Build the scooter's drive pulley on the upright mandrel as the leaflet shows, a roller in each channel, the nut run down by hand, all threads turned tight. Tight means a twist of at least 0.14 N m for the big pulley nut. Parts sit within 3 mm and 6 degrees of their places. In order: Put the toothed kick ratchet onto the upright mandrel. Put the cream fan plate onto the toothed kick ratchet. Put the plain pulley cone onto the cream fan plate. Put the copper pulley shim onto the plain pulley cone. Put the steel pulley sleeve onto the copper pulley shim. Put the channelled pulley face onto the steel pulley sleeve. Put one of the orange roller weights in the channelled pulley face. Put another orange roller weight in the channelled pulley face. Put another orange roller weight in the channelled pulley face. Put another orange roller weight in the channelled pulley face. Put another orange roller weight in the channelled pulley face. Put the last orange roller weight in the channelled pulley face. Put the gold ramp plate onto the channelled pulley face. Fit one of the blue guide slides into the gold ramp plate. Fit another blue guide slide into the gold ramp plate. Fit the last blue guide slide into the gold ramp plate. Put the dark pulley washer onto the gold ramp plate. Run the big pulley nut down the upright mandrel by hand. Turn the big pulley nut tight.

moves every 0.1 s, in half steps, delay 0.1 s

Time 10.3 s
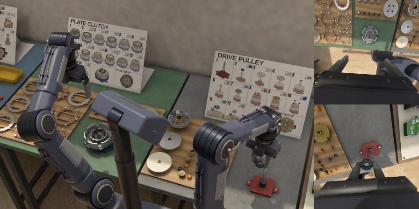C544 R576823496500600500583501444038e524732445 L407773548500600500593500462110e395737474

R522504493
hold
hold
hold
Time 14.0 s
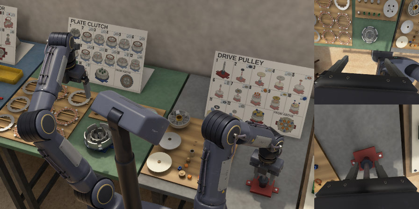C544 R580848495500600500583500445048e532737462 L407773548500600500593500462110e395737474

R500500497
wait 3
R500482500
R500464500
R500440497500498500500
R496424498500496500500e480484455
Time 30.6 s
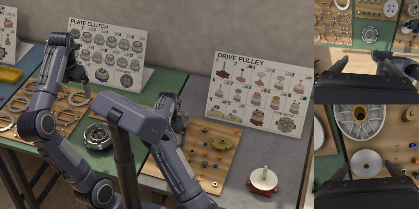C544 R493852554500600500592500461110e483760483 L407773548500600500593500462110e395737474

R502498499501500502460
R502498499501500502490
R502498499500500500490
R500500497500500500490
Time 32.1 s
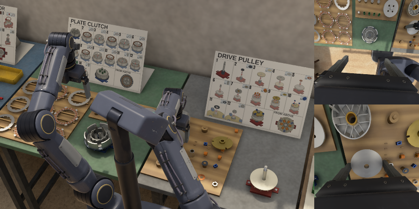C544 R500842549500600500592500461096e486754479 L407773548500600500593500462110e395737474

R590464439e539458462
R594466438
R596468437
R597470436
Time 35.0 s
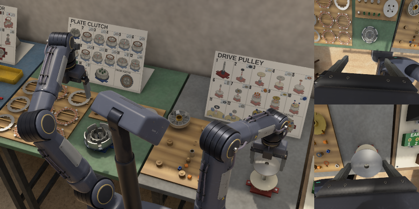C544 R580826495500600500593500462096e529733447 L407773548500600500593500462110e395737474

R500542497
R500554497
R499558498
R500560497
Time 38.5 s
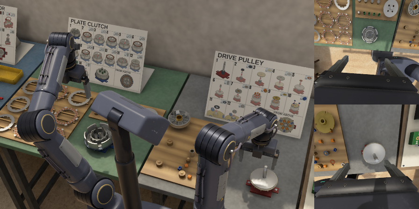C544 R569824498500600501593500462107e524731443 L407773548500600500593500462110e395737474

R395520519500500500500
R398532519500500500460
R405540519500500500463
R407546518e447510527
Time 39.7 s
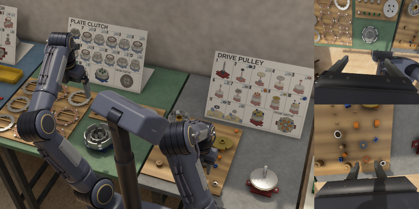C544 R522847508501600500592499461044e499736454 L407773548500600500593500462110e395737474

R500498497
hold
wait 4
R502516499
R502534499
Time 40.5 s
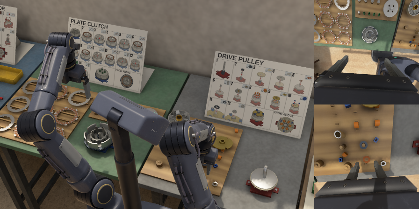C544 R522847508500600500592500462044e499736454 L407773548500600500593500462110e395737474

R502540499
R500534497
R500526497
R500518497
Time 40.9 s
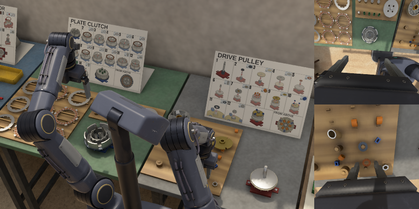C544 R523854509500600500592500462044e499738460 L407773548500600500593500462110e395737474

R502508499
hold
R500500497500502500500
R500500497500502500460
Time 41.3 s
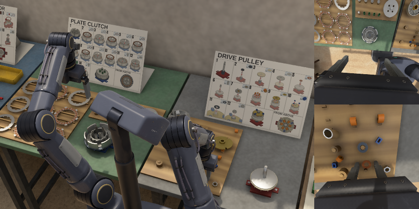C544 R522857508500600500592500462044e500739463 L407773548500600500593500462110e395737474

R502500499500500500460
R502500499500500500460
hold
hold
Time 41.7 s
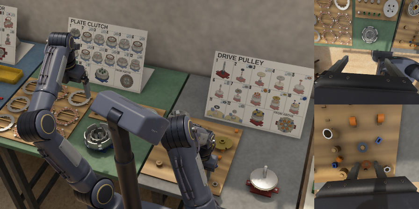C544 R522857509500600500592500461039e500739463 L407773548500600500593500462110e395737474

R500500497500500500468
hold
R500500497
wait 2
R500484497
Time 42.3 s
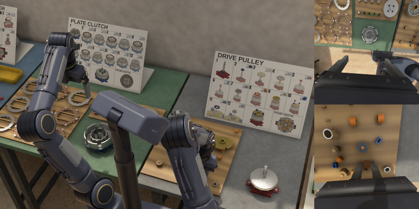C544 R522857509500600500592500461026e500739463 L407773548500600500593500462110e395737474

R505466496
R522450493e509484463
R544440488e521482458
R567438485e536480461
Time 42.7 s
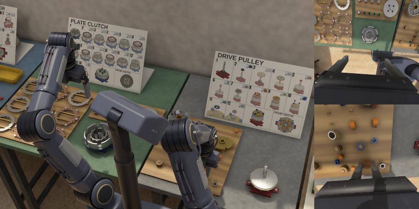C544 R525849508500600500592500461026e500737458 L407773548500600500593500462110e395737474

R584442480e545482464
R592446478e549484469
R594450477e549488474
R597452477e547492478
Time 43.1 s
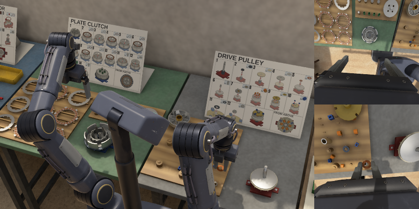C544 R543837504499600500592501461026e510733449 L407773548500600500593500462110e395737474

R597456477e546496484
R598458479e544498488
R598460479e543498494
R589468478e538500500
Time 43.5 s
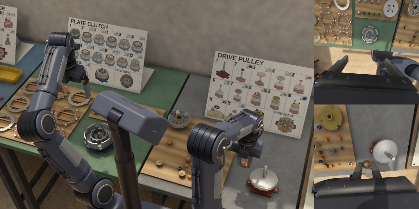C544 R563828499500600500592500461026e520732445 L407773548500600500593500462110e395737474

R581476480
R560490486
R541500491
R519504495
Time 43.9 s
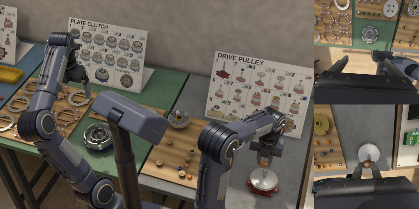C544 R578824496500600500592500461026e528732446 L407773548500600500593500462110e395737474

hold
hold
R500498497
hold
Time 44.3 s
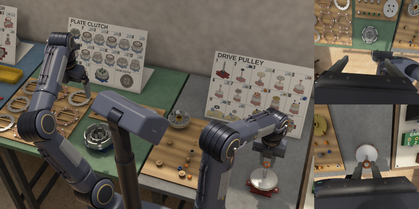C544 R580825496500600500592500461026e529732447 L407773548500600500593500462110e395737474

hold
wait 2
R499508498
R498516497
R498526497
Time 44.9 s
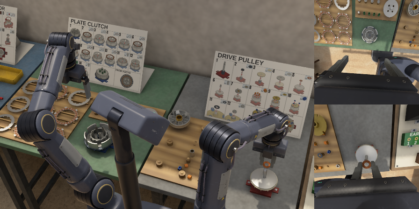C544 R580825496500600500592500461026e529732447 L407773548500600500593500462110e395737474

R499532498
R500530497
R500526497
R500530497
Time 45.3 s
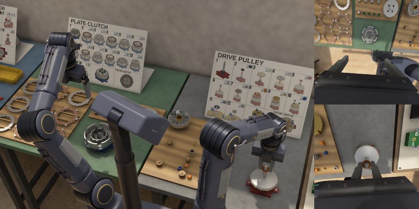C544 R580831496500600500592500461026e530733450 L407773548500600500593500462110e395737474

R499536498
R500536497
R500534497
R500526497
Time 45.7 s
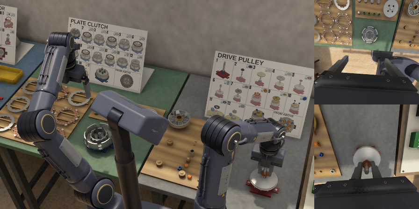C544 R580838496500600500592500461026e531735455 L407773548500600500593500462110e395737474

R499518498
hold
R500502497
hold
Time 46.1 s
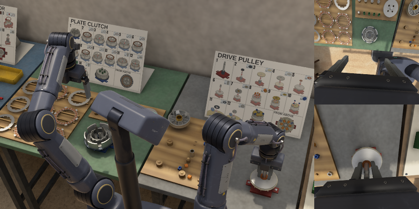C544 R580843496500600500592500461026e532735457 L407773548500600500593500462110e395737474

R500500497
R500500497500500500511
hold
hold
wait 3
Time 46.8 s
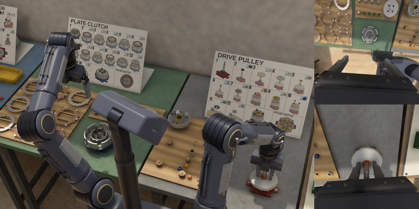C544 R580843496500600500592500461037e532735457 L407773548500600500593500462110e395737474

hold
hold
R499482498e492498493
R499464498e488492482
R499440498e487488464
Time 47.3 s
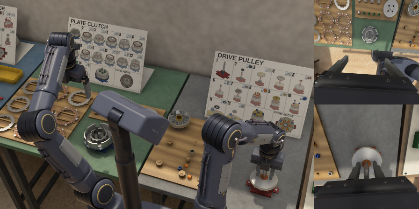C544 R580841496500600500592500461037e531735457 L407773548500600500593500462110e395737474

R499422498e488486453
R496410501e487488449
R486412508500500500497e486490457
R457444526e475494481
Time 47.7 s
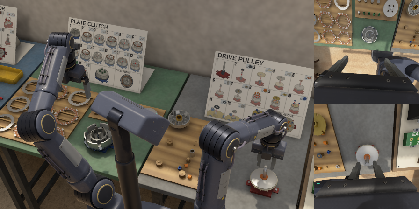C544 R579824496500600500592500461037e529733448 L407773548500600500593500462110e395737474

R427488543e462498510
R413514551e455504528 L499500498
R410524554e452506533
R411530552
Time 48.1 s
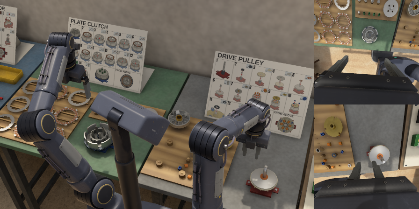C544 R564822505500600500592500461034e522732448 L407773548500600500593500462110e395737474

R411532552
R416532551
R416534551
R417536550e451522541
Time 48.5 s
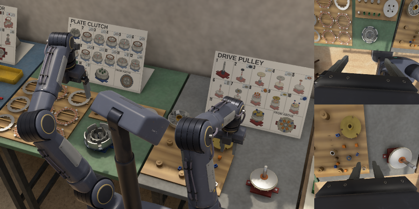C544 R546829517500600500592499461034e512734456 L407773548500600500593500462110e395737474

R416538549e449524543
R419538549e453526540
R420540548e455530540
R427540543
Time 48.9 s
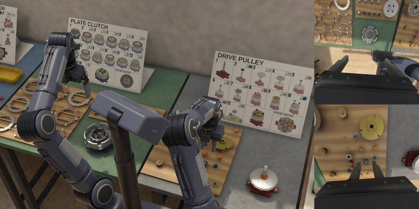C544 R528837528500600500592499461034e501740465 L407773548500600500593500462110e395737474

R437538537
R455534528
R474526515
R487514506
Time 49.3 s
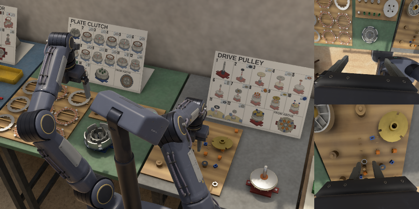C544 R516845536500600500592499461034e494746472 L407773548500600500593500462110e395737474

R496504501
hold
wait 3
R503498498
hold
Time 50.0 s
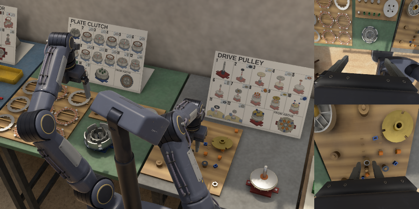C544 R515847537500600500592500461034e493747473 L407773548500600500593500462110e395737474

R502498496
hold
hold
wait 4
R502508499
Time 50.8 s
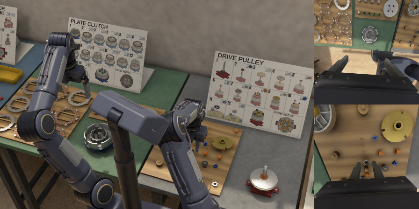C544 R515847536500600500592500461034e493747473 L407773548500600500593500462110e395737474

R502518499
R500522497
R500520497
R500516497
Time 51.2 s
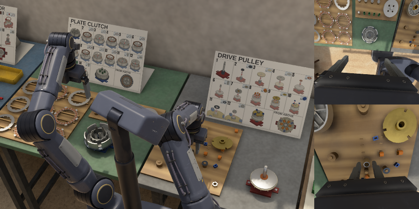C544 R515850536500600500592500461034e493748475 L407773548500600500593500462110e395737474

R500512497
hold
hold
hold
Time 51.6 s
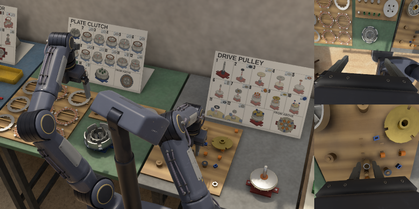C544 R515853536500600500592500461034e493749476 L407773548500600500593500462110e395737474

R502498499500500500466
hold
hold
R502500496
hold
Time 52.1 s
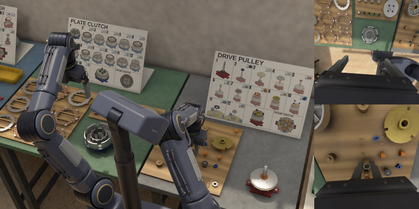C544 R515852537500600500592500461020e493749476 L407773548500600500593500462110e395737474

hold
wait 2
R500482497
R505464496e499490483
R523448484e509478473
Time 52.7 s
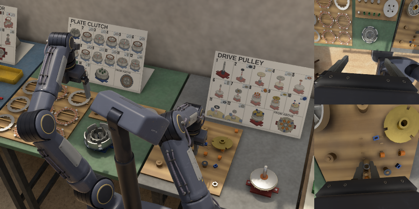C544 R515851536500600500592500461019e493748476 L407773548500600500593500462110e395737474

R548442470e525470465
R568444457e539464459
R581446448e546464456
R586450445e548468457
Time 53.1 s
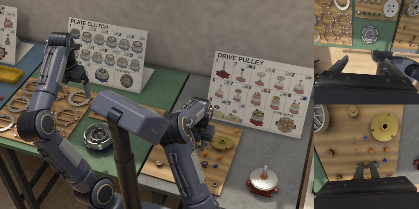C544 R524840531500600500592500461019e498742468 L407773548500600500593500462110e395737474

R588456443e548472457
R591458441e549476456
R594458441e551478457
R594460441e549482459
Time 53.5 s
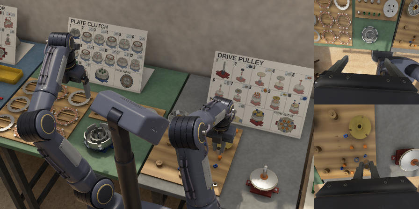C544 R542830519500600500592500461019e509736458 L407773548500600500593500462110e395737474

R592464442e547486463
R591466441e547490463
R594466441e548492464
R586474445e543496471
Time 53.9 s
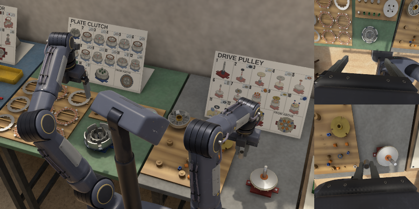C544 R562823507500600500592500461019e519732449 L407773548500600500593500462110e395737474

R578480451e538498477
R559492461e528500488
R540500473e518500496
R519504485
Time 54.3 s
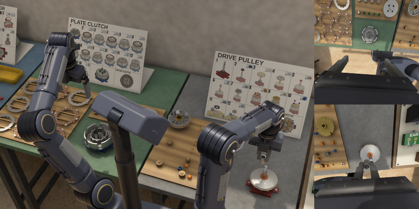C544 R578819497500600500592500461019e528732444 L407773548500600500593500462110e395737474

hold
hold
R499498498
hold
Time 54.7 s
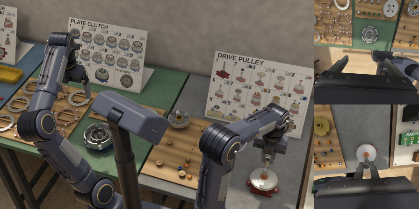C544 R580819495500600500592500461019e529732444 L407773548500600500593500462110e395737474

hold
hold
R499500498
hold
hold
R499498498
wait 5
R500510497
R500522497
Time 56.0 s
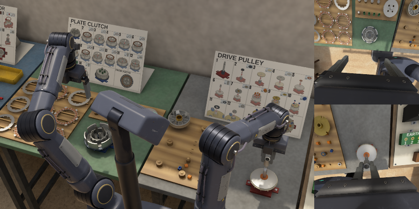C544 R580819496500600500592500461019e528732444 L407773548500600500593500462110e395737474

R500528497
R500528497
R500534497
R499540498
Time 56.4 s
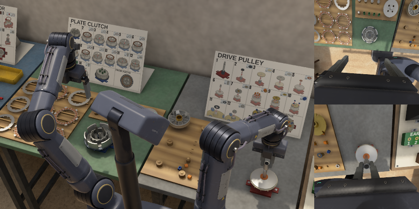C544 R580826495500600500592500461019e529732447 L407773548500600500593500462110e395737474

R499548498
R500548497
R500538497
R500524497
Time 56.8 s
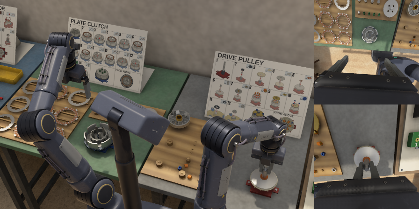C544 R580836496500600500592500461019e530734452 L407773548500600500593500462110e395737474

R500510497
hold
hold
R500500497500500500510
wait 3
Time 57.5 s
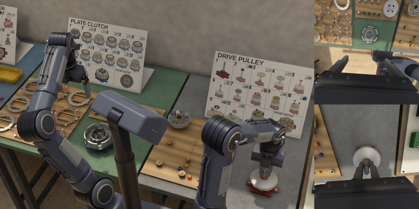C544 R580838496500600500592500461019e531734454 L407773548500600500593500462110e395737474

hold
hold
hold
hold
R499482498
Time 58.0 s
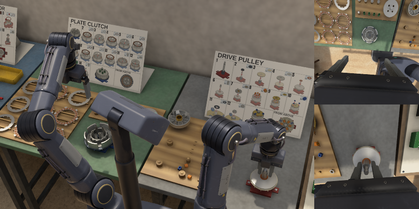C544 R580838496500600500592500461029e531734454 L407773548500600500593500462110e395737474

R500464497e489494480
R500440497e488492469
R495426504500500500540e489490463
R472440530500500500540e479494486
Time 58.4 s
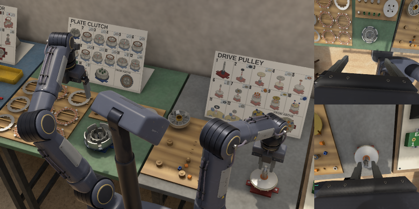C544 R580829496500600500592500461029e529733450 L407773548500600500593500462110e395737474

R446464558500500500540e466502519
R431486575498500501540e459508542
R428498577500500500540
R427506578500500500540
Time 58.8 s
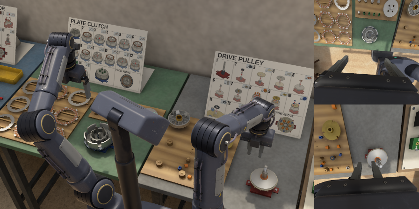C544 R569822508500600500592500461030e523733452 L407773548500600500593500462110e395737474

R427508578501500502540
R430508579501500502540
R428508577501500502540e458524553
R428510577500500500540
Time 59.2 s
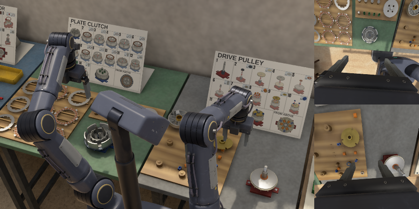C544 R554824526500600500592500461075e515737463 L407773548500600500593500462110e395737474

R428512577502500499527
R428514580503500500500
R431514577
R430514579
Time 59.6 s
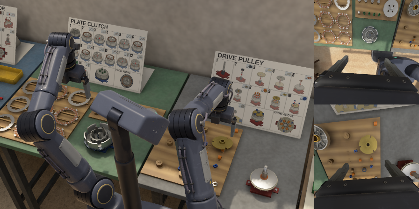C544 R538827543500600500592500461110e507743474 L407773548500600500593500462110e395737474

R430516576e469548555
R430518576e471554556
R431518577e478556556
R431518577e485560558
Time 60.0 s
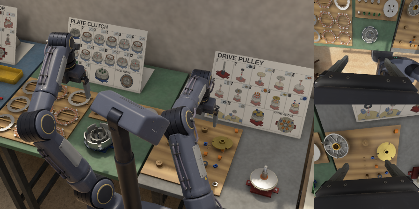C544 R524830560500600500592499461110e501753485 L407773548500600500593500462110e395737474

R431520577e489566557
R436522571e495570555
R444522562e500570551
R462522543
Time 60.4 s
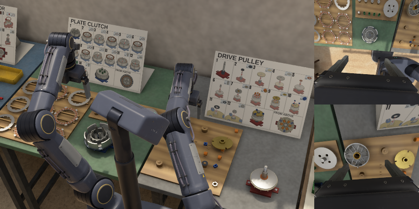C544 R509835576500600500592499461110e498767497 L407773548500600500593500462110e395737474

R474520528
R489510511
hold
hold
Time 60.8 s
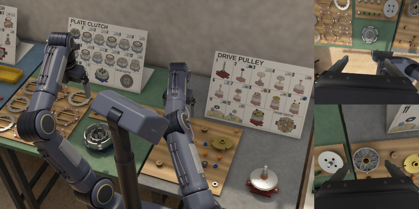C544 R504839581500600500592500461110e499776503 L407773548500600500593500462110e395737474

hold
hold
hold
R503498498
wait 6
R498516497
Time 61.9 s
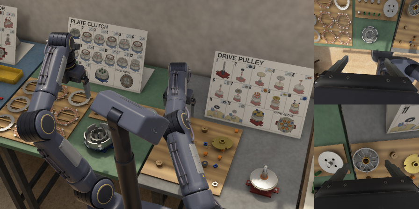C544 R505838581500600500592500461110e499776503 L407773548500600500593500462110e395737474

R498534497
R498542497
R499542498
R499536496
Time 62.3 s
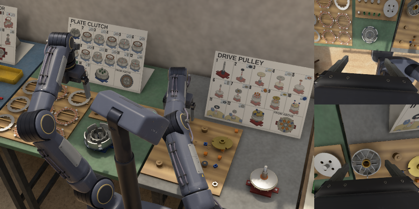C544 R504846581500600500592500461110e498777503 L407773548500600500593500462110e395737474

R502524496
R500510497
hold
hold
